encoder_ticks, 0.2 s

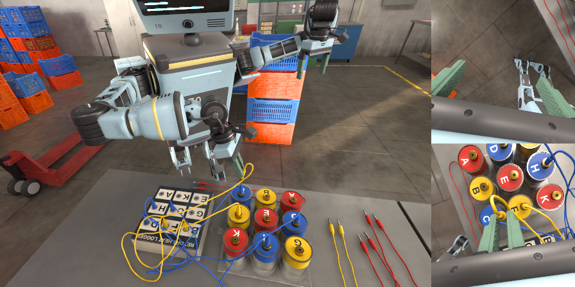R joints 107 31 -88 101 83 -74 27, 513 -64 271, 26 26 -93, 71 -71 0, 12. L joints 140 74 -91 116 -64 115 -132, 328 376 439, 1 0 -100, 0 -100 0, 110. Torso joints 490. Base. Camera 904 -326 710, -74 35 -58, 45 89 -4
3261,2397,1052,3199,2993,1208,2353,12,3647,2886,1015,3371,1318,3355,551,110,490,0,0,2048

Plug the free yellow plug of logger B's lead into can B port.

3253,2331,1030,3186,2895,1272,2479,0,3649,2886,1017,3371,1320,3356,552,110,489,0,0,2048
